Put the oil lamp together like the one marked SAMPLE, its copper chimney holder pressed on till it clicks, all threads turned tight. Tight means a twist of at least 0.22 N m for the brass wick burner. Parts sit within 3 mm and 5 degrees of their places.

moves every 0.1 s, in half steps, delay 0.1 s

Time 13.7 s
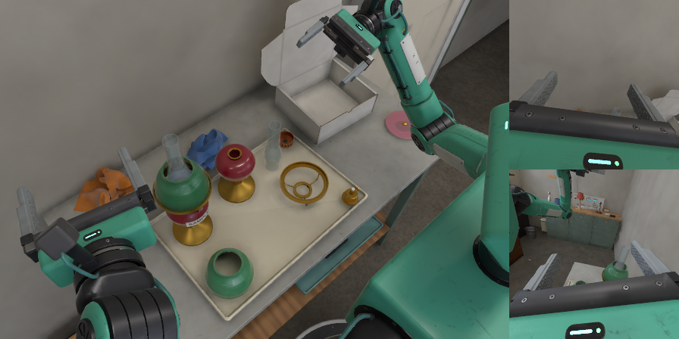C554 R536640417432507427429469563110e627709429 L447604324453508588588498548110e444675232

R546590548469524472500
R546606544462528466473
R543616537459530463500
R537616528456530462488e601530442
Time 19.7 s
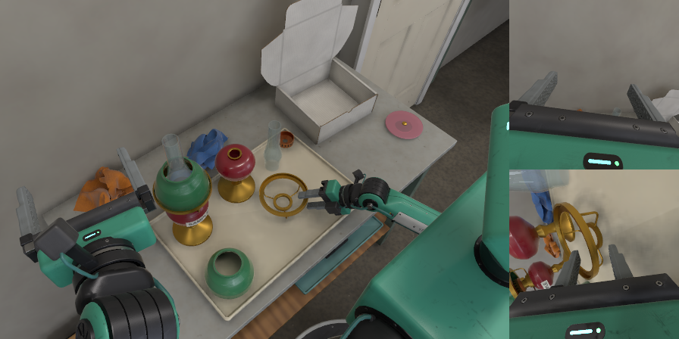C554 R537764409422558525555582483045e663744355 L447604324453508588588498548110e444675232

R497502503
hold
hold
R504498498500500500460
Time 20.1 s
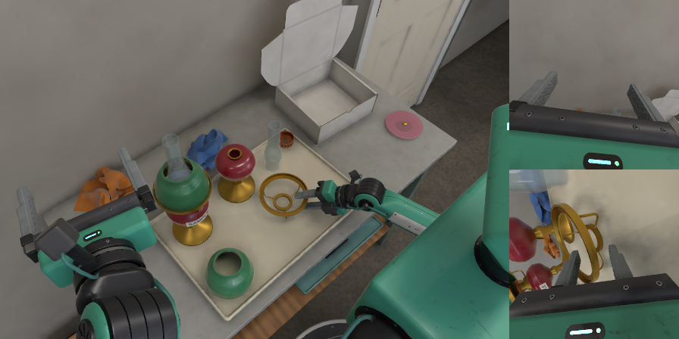C554 R536764410422558525555582483045e662744355 L447604324453508588588498548110e444675232

R504498498500500500460
R502498499500500500461
hold
hold
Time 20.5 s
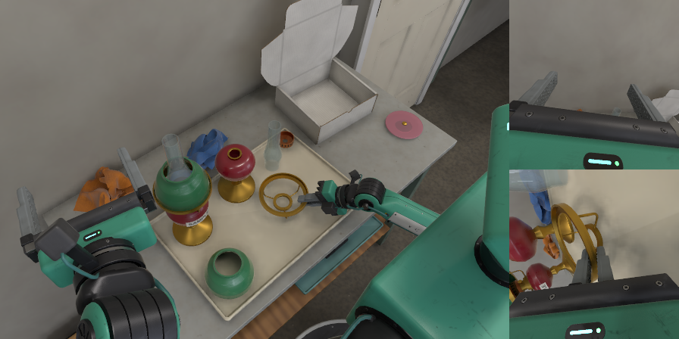C554 R536764410422558525555582483010e662744355 L447604324453508588588498548110e444675232

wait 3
R502488499
R504472498
R507444501501494502500
R509420505501486502500e515488563
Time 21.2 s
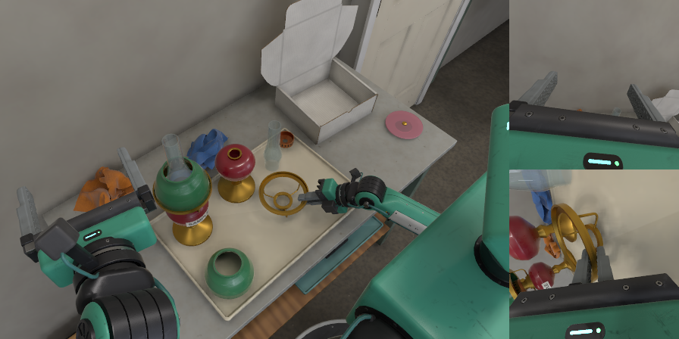C554 R536759409422558523556581483010e662744357 L447604324453508588588498548110e444675232

R512396514501478502500
R513382521498472501500
R503376529498468501500
R489378532501466502500
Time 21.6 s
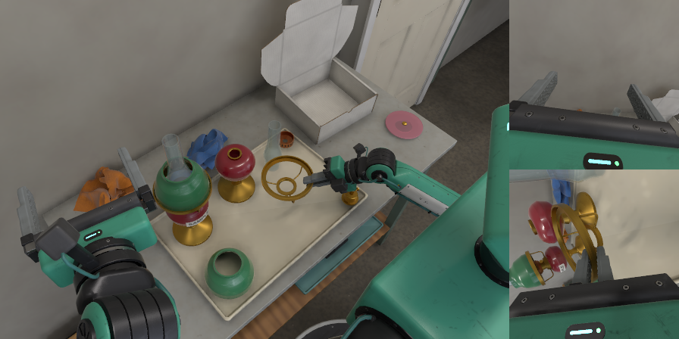C554 R538737413419558508558581493010e664738379 L447604324453508588588498548110e444675232

R466388540501464502500
R446400542501464502500
R425418543500466500500
R409436541500472500500
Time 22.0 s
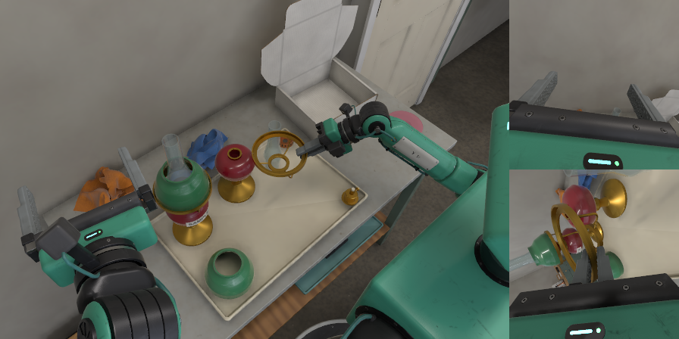C554 R527716422420558488558581509010e649730405 L447604324453508588588498548110e444675232

R399456539499478503500
R397472533499484503500
R409488526
R427500521
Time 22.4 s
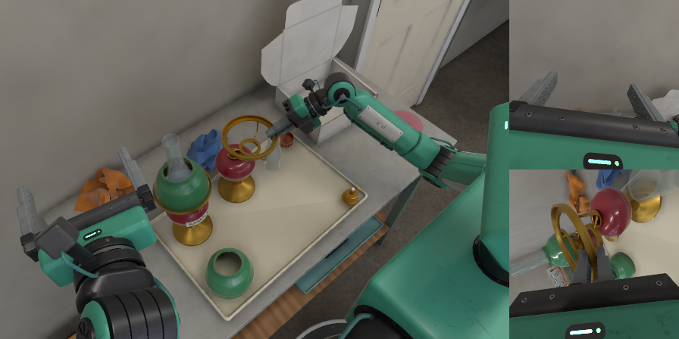C554 R506710429422558477556581516010e626724416 L447604324453508588588498548110e444675232

R451508513
R473508509
R493506503
hold
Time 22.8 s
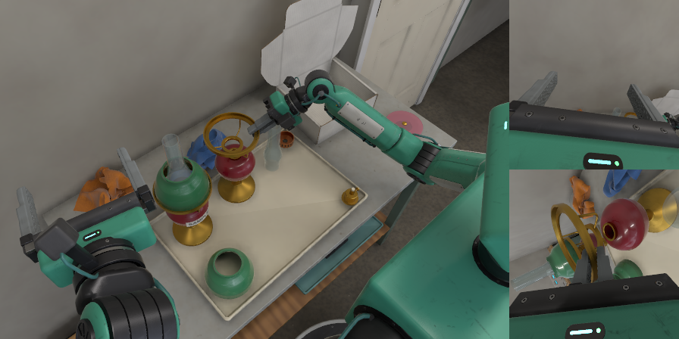C554 R499712431422558478556582515010e620723416 L447604324453508588588498548110e444675232

hold
hold
R506500500
R511502500
R512508502
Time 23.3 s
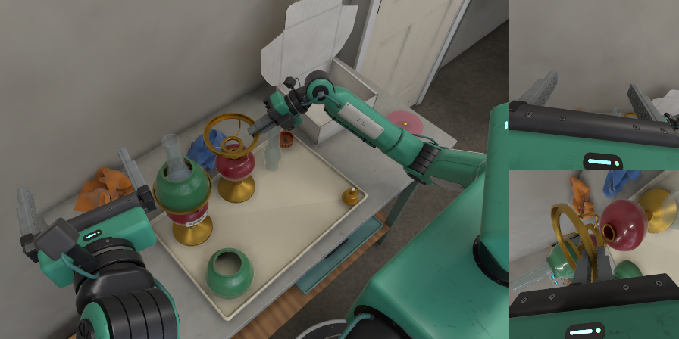C554 R499712431421558478556582515010e621724416 L447604324453508588588498548110e444675232

R509518501
R506528500
R504534498
R504532498
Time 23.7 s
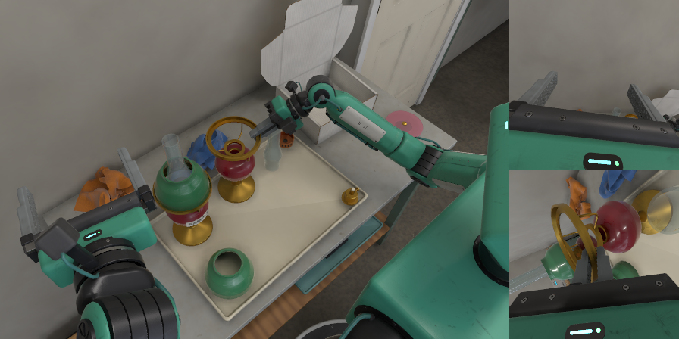C554 R500718431421558478556582515010e623725414 L447604324453508588588498548110e444675232

R504526498
R504518500
R503510501
R502504499
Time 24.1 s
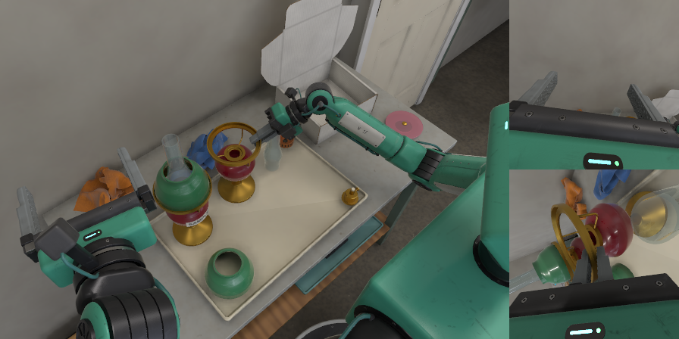C554 R500722431421558478556582515010e624727413 L447604324453508588588498548110e444675232

hold
hold
R503500501502500499530
hold
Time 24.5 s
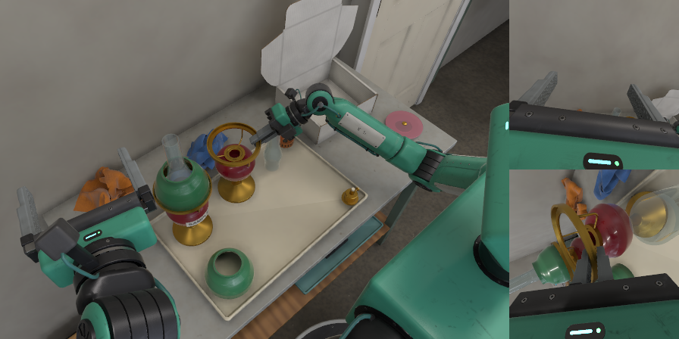C554 R500722431421557478555582515020e624727412 L447604324453508588588498548110e444675232

hold
R504498498
hold
hold
